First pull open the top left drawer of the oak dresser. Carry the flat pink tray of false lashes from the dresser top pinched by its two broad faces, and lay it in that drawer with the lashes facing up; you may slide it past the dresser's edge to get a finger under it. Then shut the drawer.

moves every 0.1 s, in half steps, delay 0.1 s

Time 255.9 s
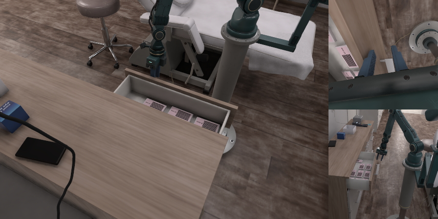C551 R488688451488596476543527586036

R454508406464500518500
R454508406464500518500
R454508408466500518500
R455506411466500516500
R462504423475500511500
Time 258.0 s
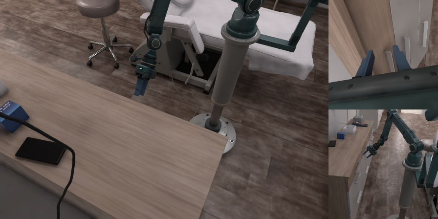C551 R475676426470574440533567566064

R515458528
hold
hold
hold
hold
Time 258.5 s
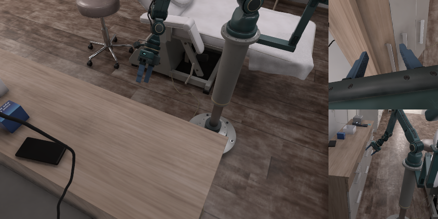C551 R478668431470574440533567566070

hold
hold
hold
hold
hold
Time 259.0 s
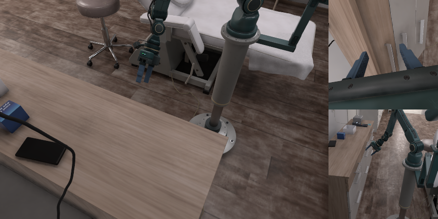C551 R478668431470574440533567566070

hold
hold
hold
hold
hold
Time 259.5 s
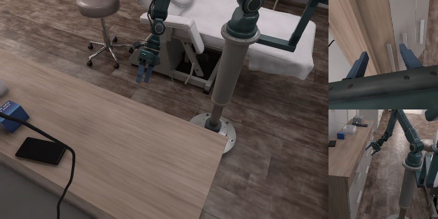C551 R478668431470574440533567566070

done
